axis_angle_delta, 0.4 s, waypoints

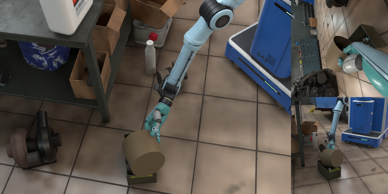R 1048 31 243, 45 87 19, 73 -24 -64, 0, tips 25 76 132, 25 88 151, 5 88 152, -15 94 146, -36 89 131. Camera 1464 654 1604, -29 -49 -82, -83 56 -4

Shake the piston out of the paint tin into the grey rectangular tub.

position: 0.2 0.5 0.4; rotation: 0.75 -0.66 0.01 2.9; thumb: 0.3 1.6 -1.4; index: 0.0 -1.6 -0.3; middle: 0.0 -1.3 -0.3; ring: 0.0 -1.2 -0.2; little: 0.5 1.3 -0.2
